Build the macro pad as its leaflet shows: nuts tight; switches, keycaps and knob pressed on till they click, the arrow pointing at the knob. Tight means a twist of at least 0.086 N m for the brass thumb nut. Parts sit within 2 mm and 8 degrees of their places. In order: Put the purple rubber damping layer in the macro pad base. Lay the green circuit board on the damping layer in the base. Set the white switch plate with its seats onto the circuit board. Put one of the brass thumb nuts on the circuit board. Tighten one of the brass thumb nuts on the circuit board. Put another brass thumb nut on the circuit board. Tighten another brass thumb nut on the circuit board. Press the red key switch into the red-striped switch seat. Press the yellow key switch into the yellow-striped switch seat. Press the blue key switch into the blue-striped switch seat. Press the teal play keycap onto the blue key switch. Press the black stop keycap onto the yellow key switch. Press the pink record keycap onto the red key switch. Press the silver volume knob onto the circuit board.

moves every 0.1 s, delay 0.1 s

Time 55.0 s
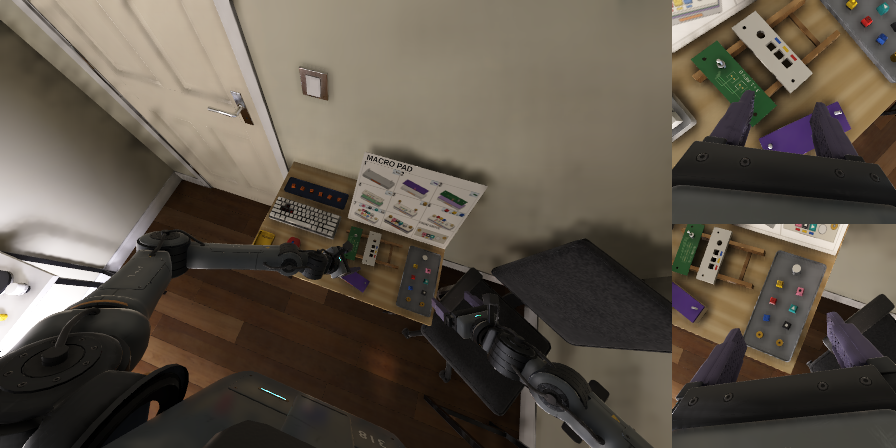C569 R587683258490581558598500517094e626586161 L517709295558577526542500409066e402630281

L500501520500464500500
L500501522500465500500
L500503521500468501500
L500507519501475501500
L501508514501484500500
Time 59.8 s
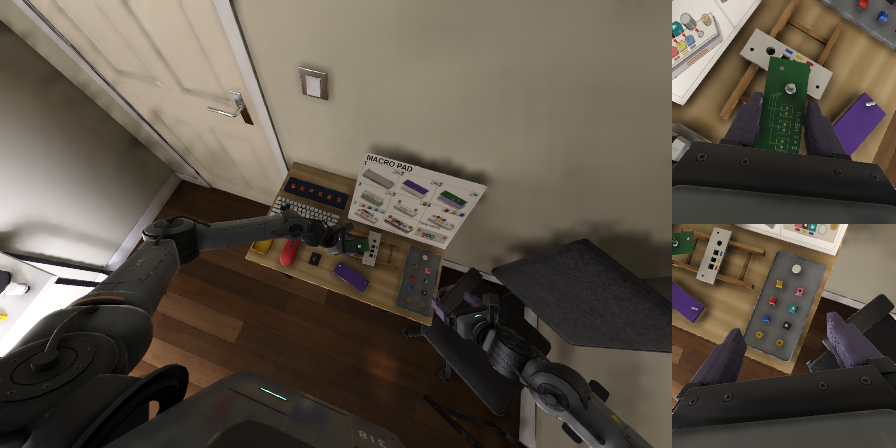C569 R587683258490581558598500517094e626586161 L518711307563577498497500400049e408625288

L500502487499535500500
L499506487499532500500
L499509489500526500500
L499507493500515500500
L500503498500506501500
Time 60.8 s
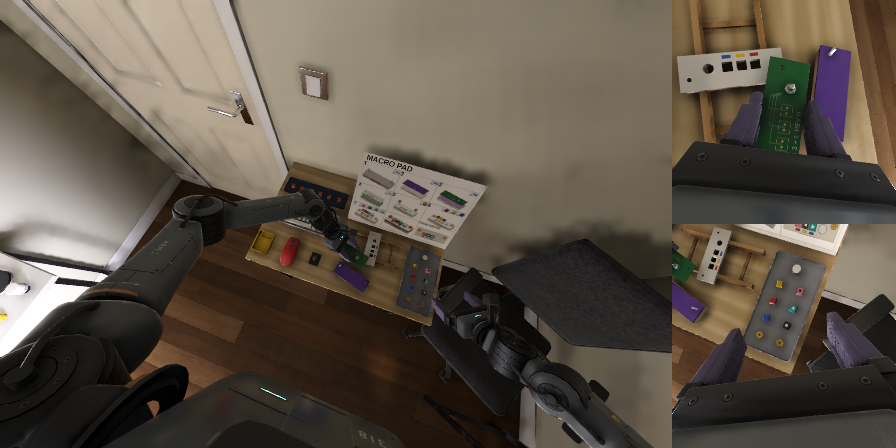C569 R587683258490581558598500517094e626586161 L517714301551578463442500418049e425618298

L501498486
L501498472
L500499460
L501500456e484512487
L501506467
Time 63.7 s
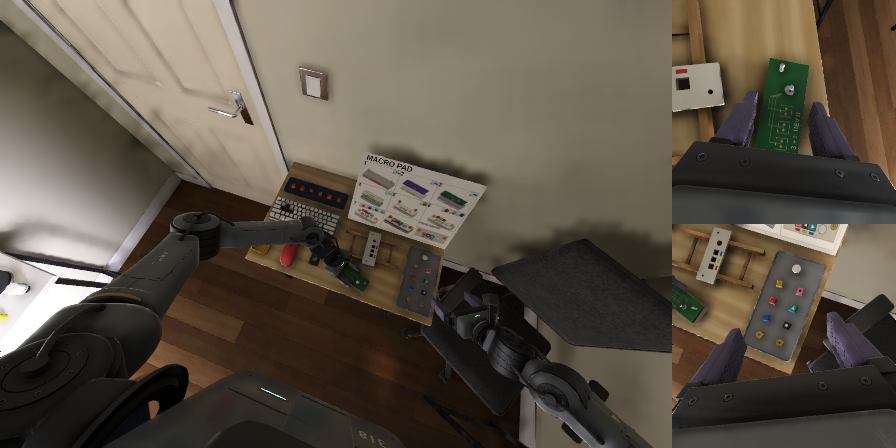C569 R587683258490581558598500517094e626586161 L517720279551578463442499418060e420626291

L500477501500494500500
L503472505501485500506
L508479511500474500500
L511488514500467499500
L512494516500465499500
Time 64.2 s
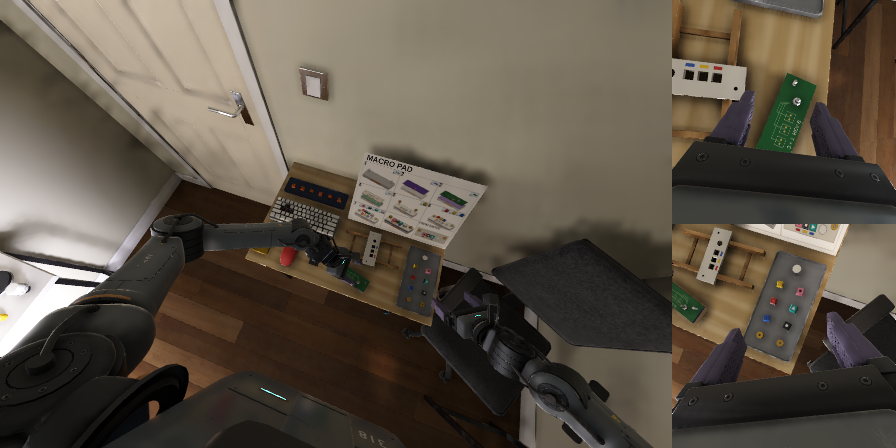C569 R587683258490581558598500517094e626586161 L520710283559578480469500405066e411625290

L512497516500464499500
L512498515501464499500
L512499514501464500500
L512500515501464500500
L512500515501465499500
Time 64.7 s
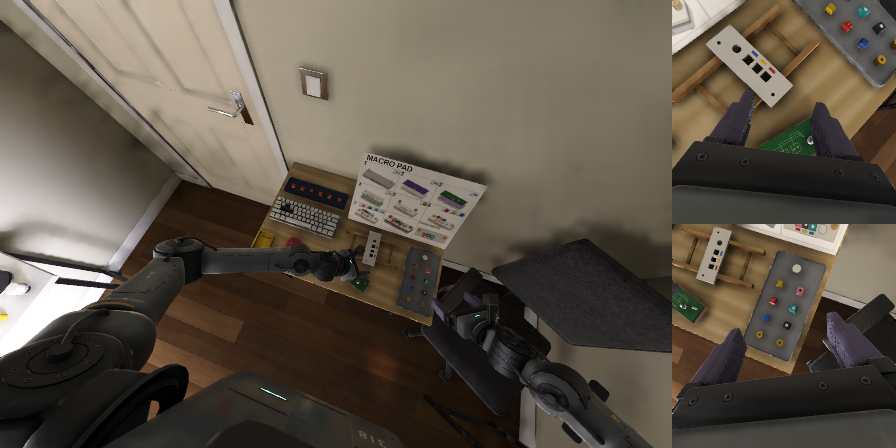C569 R587683258490581558598500517094e626586161 L526708291559578523536500407066e408634279

L511501515501465499500
L512501516501464500500
L514501517501464501500
L514502517501468500500
L512506515501474500500
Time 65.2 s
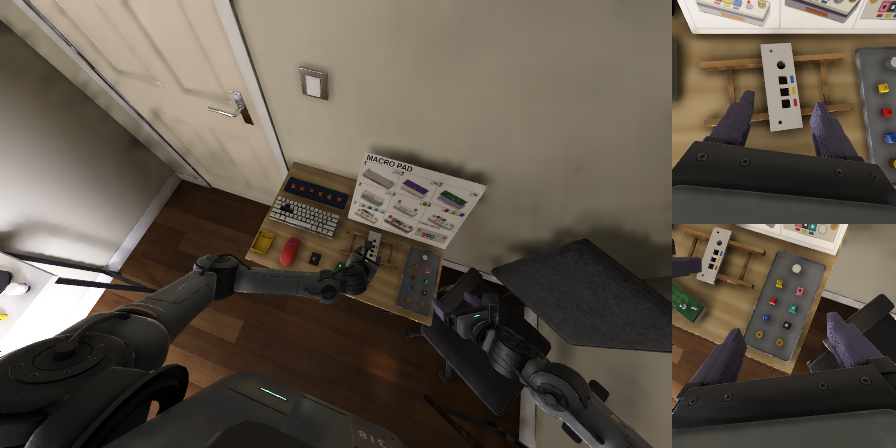C569 R587683258490581558598499517094e626586161 L533709300532577555586500450066e426643271

L508507511501483501500
L505503505501492500500
L501501502500498500500
hold
hold
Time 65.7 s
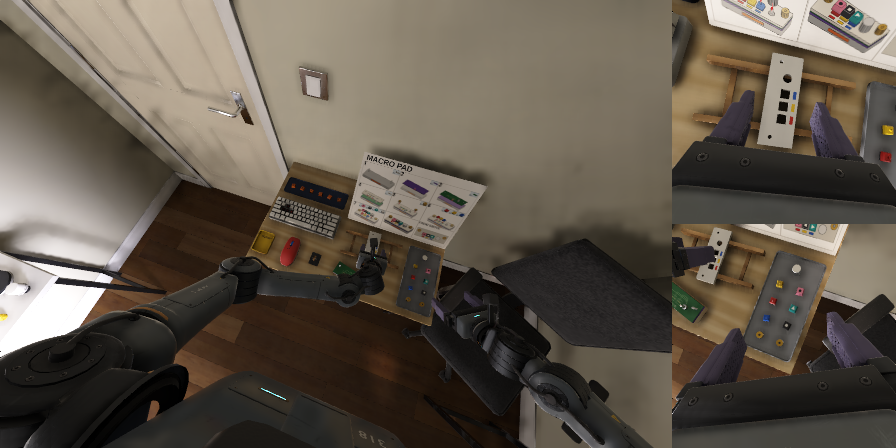C569 R587683258490581558598500517094e626586161 L536711304520577561595500469066e440643269

hold
hold
L502507507
L504514515
L505517517
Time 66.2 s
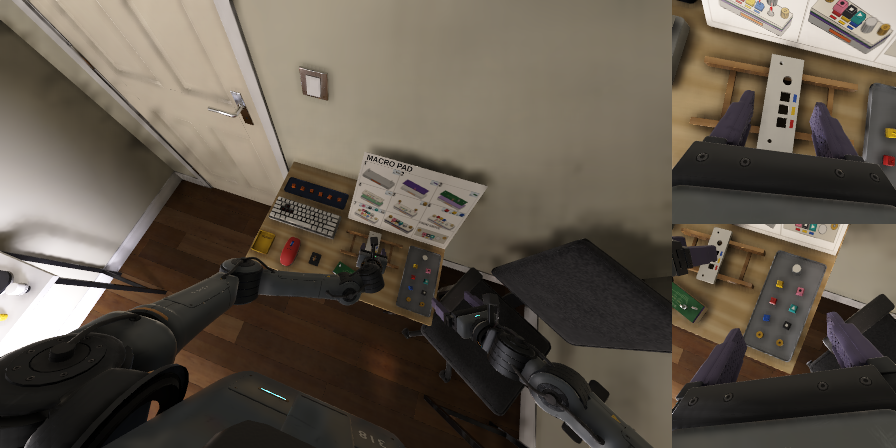C569 R587683258490581558598500517094e626586161 L537713306520577561595500469066e441644268

L504517516
L502515509
L500513502
L500510499
L500506500
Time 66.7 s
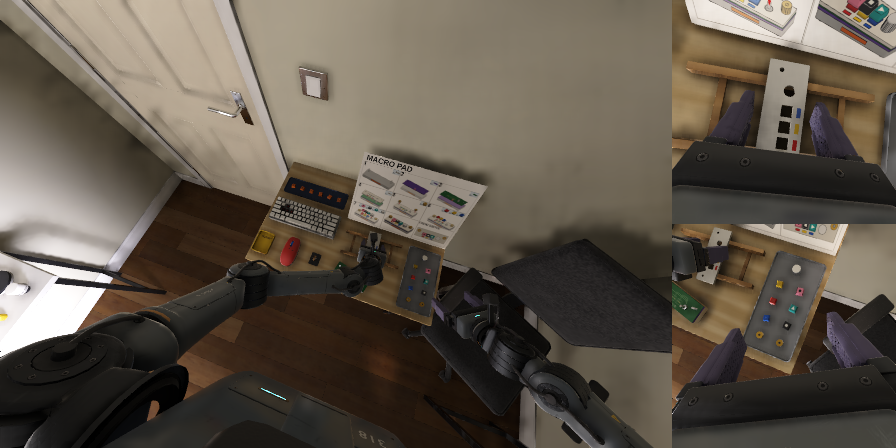C569 R587683258490581558598500517094e626586161 L538722311520577561595500469066e446644266

hold
hold
L500500500500500500460
L500500500500500500460
L500500500500500500460
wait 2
L500500500500500500460
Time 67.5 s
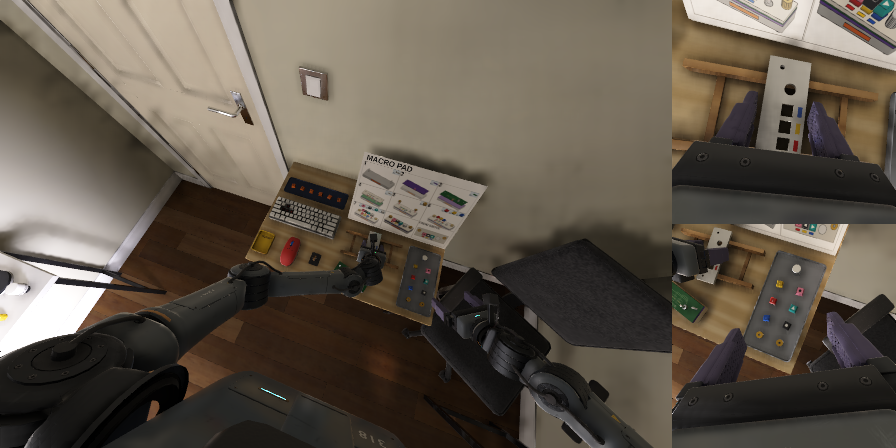C569 R587683258490581558598500517094e626586161 L538723311520577561595500469052e447644265

L500500500500500500490
L500500500500500500490
L500500500500500500490
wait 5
L500486500501503500500
L500473500500509500500e478499509
L497474499500520500500e463499510
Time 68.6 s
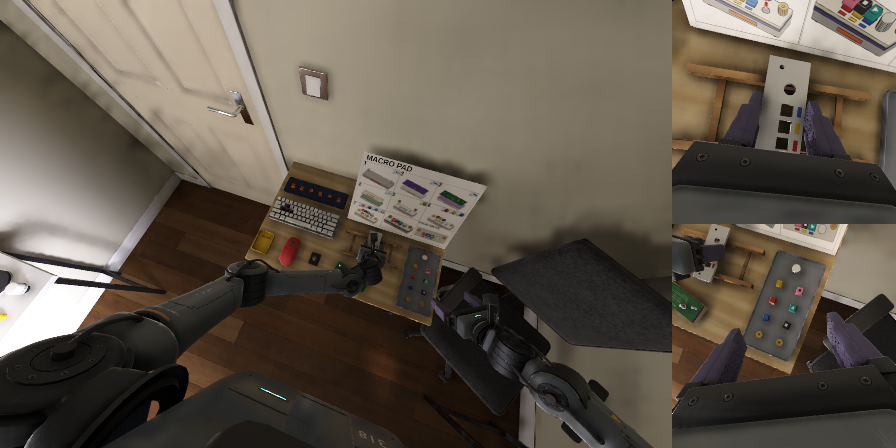C569 R587683258490581558598500517094e626586161 L538718311522577560594500465049e445644266

L494481495500530500500
L491488493500534500500
L490493492500535500500
L490496490499536500500
L490498489499536500500
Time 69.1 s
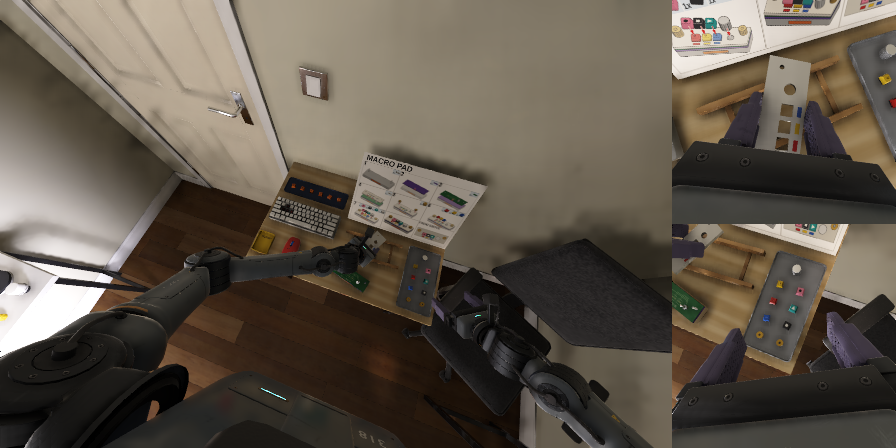C569 R587683258490581558598500517094e626586161 L534710308551577539560501420049e423641273

L490499490499535500500
L490500490499535500500
L489501490499536500500
L489501490499535500500
L489502489499535501500
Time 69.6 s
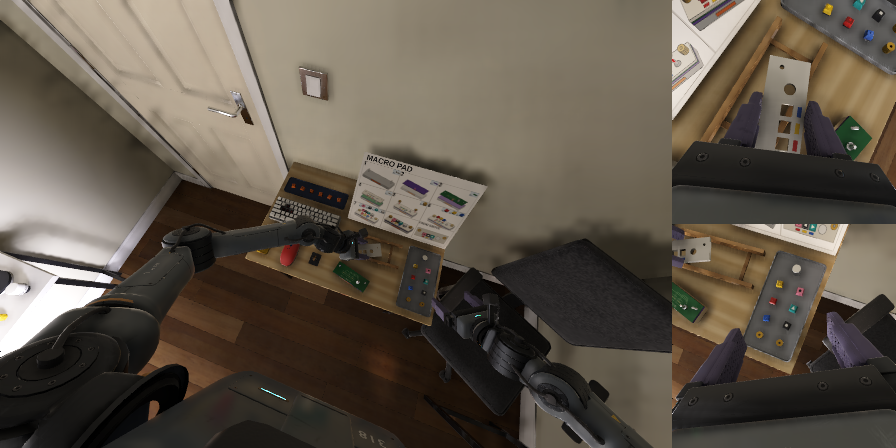C569 R587683258490581558598500517094e626586161 L528710302564577499496501400049e415631285

L488504489499535501500
L489507490499531500500
L491510492499525500500
L495508495500515501500
L498503498500506501500e509493506
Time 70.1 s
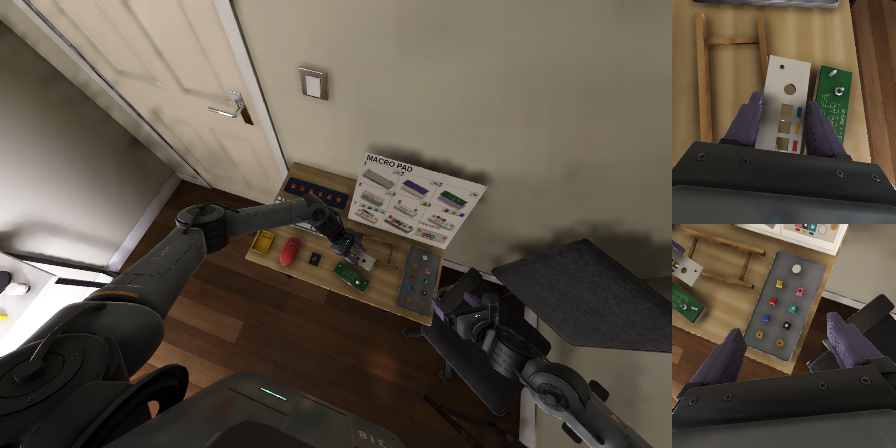C569 R587683258490581558598500517094e626586161 L523713297553577464444500417049e425623295

hold
hold
hold
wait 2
L497498489
L493497476
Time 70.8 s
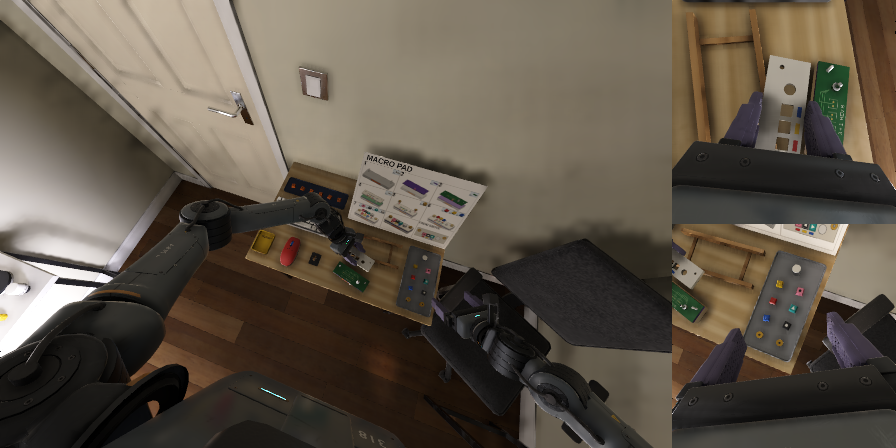C569 R587683258490581558598500517094e626586161 L522714297552577463442500418049e428621296

L490499467
L490501465501501499500
L493505473
L496509484
L498508493
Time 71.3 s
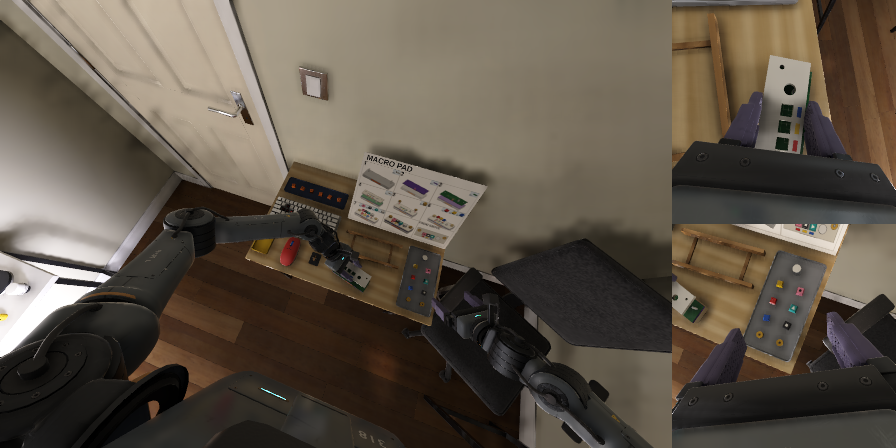C569 R587683258490581558598500517094e626586161 L518714281552577463441501419049e418624292

hold
L499501500
hold
L500500500
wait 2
L500502500
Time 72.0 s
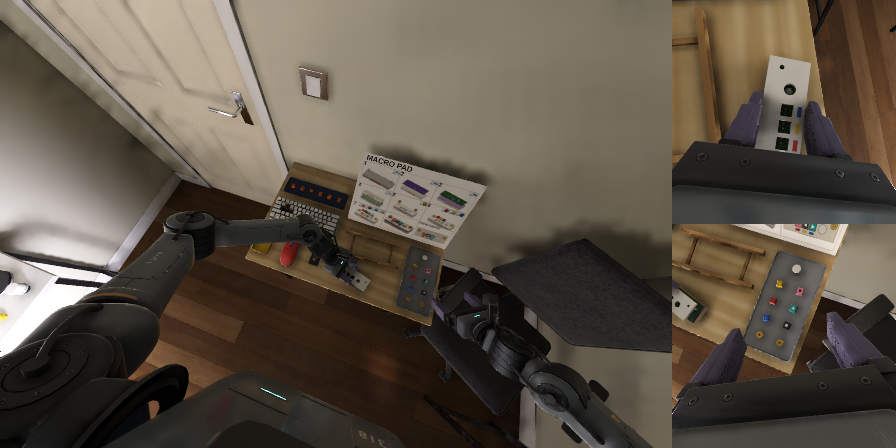C569 R587683258490581558598500517094e626586161 L517716279552577463441501419049e417625291

L500503500
L500504500
L500504500
L500504500
L500506500
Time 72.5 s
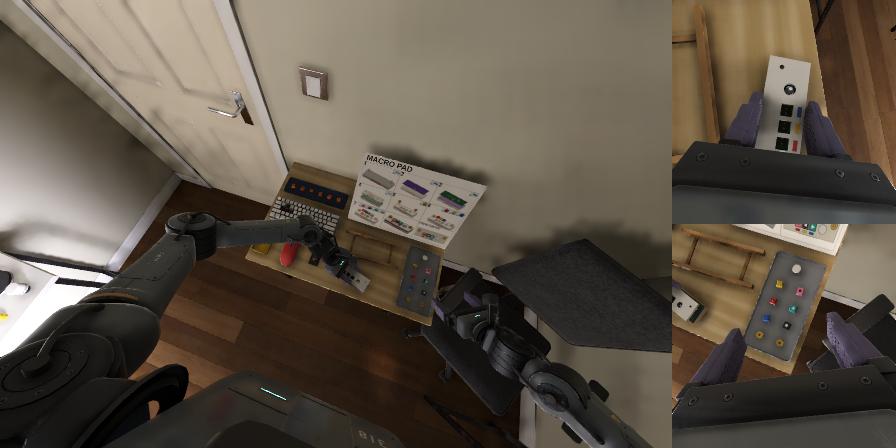C569 R587683258490581558598500517094e626586161 L517718280552577463441501419049e418625291

L500508500
L500500500
L500496500
hold
hold
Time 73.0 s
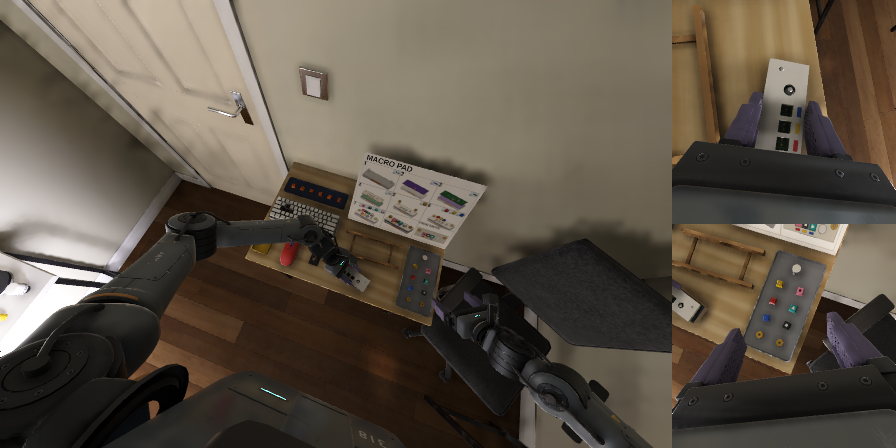C569 R587683258490581558598500517094e626586161 L517718279552577463441501419049e418625291

hold
hold
L496487498499499499500
L491475493
L476481484497500497500
L465494475495500495500
